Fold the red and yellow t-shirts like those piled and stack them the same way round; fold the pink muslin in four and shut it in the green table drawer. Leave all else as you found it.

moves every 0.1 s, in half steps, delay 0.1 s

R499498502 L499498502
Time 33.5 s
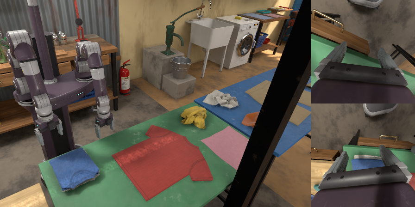C533 R378700466500600500561500580094e357582492 L437726511499600501560500580094e421607540

R500496500 L501492504
R504490499 L505484505498498499500
R506484499498502499500 L510472508497498497500
R507480496497504497500 L513464511497498495500
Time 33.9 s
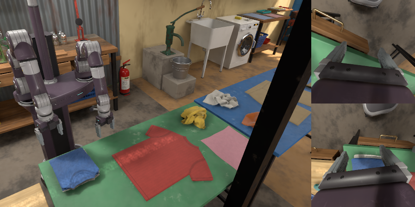C533 R378699466500600500561500579094e356582492 L437724512500600500560500580094e421605541

R509476494497504497500 L516454515496496493500
R512470491497504497500 L520444516494496493500
R516466488497504497500 L529434518494496493500
R518464488497506497500 L534428521494494491500
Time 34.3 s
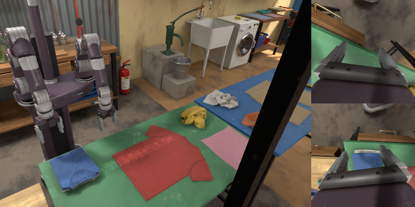C533 R381694464503600497563500577094e354579495 L442713515505600496558500582094e419597547

R521464485495506495500 L536428522493494489500
R523464484495506495500 L539428524493494489500
R523466484497506495500 L541430523496494491500
R522470482497506495500 L542432523496496491500
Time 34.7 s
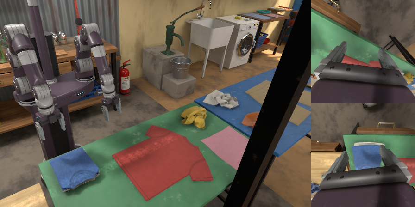C533 R386686460506600494567500574094e352577498 L450697519513599491554501584094e416587559

R522474480495506495500 L545434524493500489500
R524476482495506495500 L545434524493500489500
R525478484497504497500 L547434524496500491500
R524482482497504497500 L549436525496500491500
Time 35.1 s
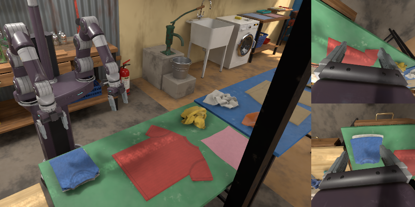C533 R391680456509599491570500571094e352576499 L460683524520597486553501584094e413580569

R524484480495504497500 L553436524495500489500
R526484479495504497500 L555438524495502489500
R528484479497504495500 L557438523494502491500
R528486479497506495500 L558440525496500491500
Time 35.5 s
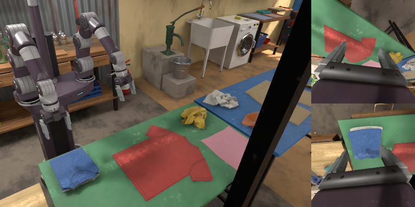C533 R397677451511599488572500569094e354577497 L472669529527595482555501584094e411577576

R530486478495506497500 L559440525495500489500
R529486476495504497500 L561442524493500489500
R529488475497504497500 L561444524493500489500
R531490476497504497500 L563444524495500489500
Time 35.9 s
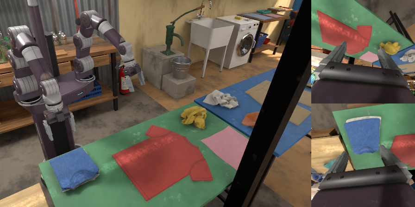C533 R404674446513598485575500566094e357578495 L485656535533591477555501584094e411575581

R533490476495504497500 L566446525496500491500
R533490474495504497500 L570448524493500489500
R531492476497504495500 L565454523495500489500
R529494476497504495500 L559458523496500491500
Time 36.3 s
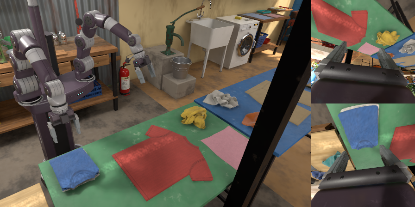C533 R412673440514597482577500564094e361581492 L500645540540588473556501583094e415575583

R524496480 L552464520496500493500
R521496483498502499500 L545470516496500493500
R516496488498502499500 L534478512497500495500
R510498491498502499500 L523482509497500495500
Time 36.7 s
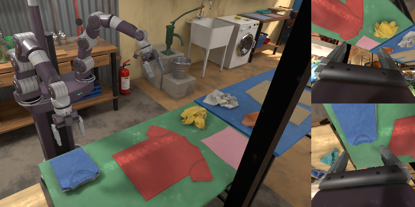C533 R417672435515597481579500562094e364583489 L512638544543585470556500583094e421577584

R505498495 L514488507
hold
L500496500
hold
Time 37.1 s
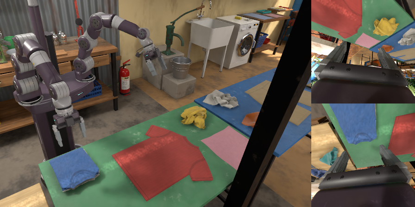C533 R419672434516597480579500561094e365584488 L514636545545584469556500583094e423578584

hold
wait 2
L497498503
R496496501 L495496503
hold
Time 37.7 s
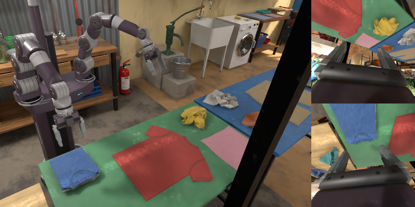C533 R419672434516597480579500561094e365584488 L514636545545584469556500583094e423578584

hold
hold
L498496500
R499488502e502488500 L498488500e502490500
R499470502e502472500 L498472500e502472500
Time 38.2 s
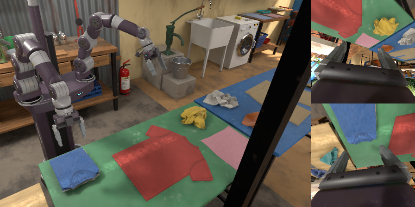C533 R418672435516597480579500561094e365584488 L514636545545584469556500583094e422578584

R498456500e500460500 L498456500e502460500
R498448500e500456500 L496448501e502458500
R498448500e498456500 L496446501e502458500
R498452500e500458500 L498452500e502458500
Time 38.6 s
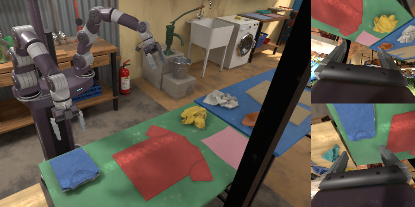C533 R418662435516597480579500561094e365576489 L514626545545584469556500583094e422570584

R498460500e502460500 L499460502e504458499
R498472500e505464497 L499472502e504462499
Le504480499
hold
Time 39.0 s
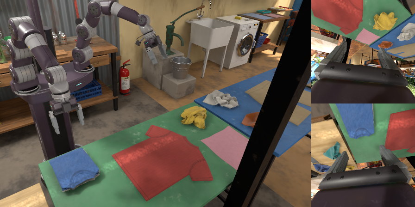C533 R418654434516597480579500561094e365567488 L514618545545584469556500583094e422561584

hold
hold
hold
hold
B505503498
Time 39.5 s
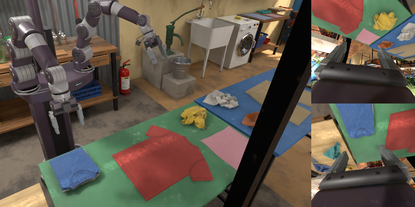C533 R418654435516597480579500561094e365566488 L514619545545584469556500583094e422560584

B513508494
B521513490
B529518487
B536523484
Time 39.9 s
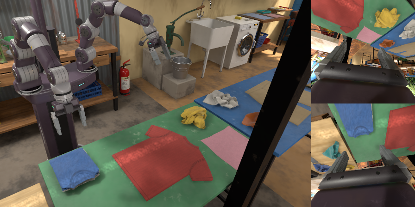C533 R423654432516597480580500560094e370566487 L521618541545584468558500582094e429560582

B542526481
B548529479
B552532477
B555533475
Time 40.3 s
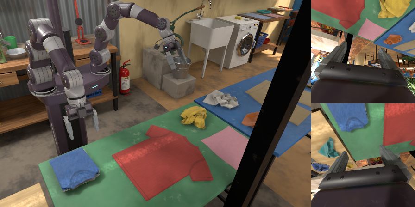C533 R438654426514597479584500555094e387566484 L542618528542584466563500578094e451560575

B557534475
B558535475
B557535475
B554533475
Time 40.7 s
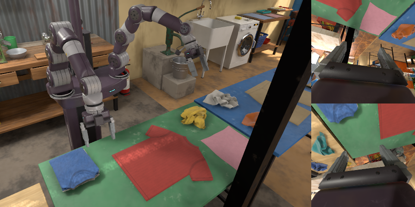C533 R456654415512597478588500548094e410566478 L569619509539584463569500573094e481560564

B551531477
B547528479
B541525482
B534521485
